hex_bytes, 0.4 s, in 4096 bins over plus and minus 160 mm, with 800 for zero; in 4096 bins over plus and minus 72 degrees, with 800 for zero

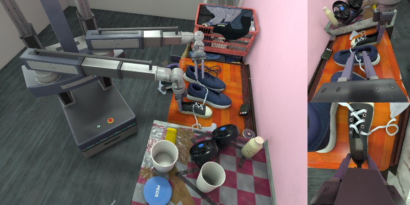R 157 880 642, 20 98 -6, -25 0 -97, 49. L 266 780 780, 3 55 -83, -96 24 12, 24. Camera 912, -1 80 61, 100 1 0

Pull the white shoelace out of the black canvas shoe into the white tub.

80080280080080080083C91475FBC05C97827CBB32
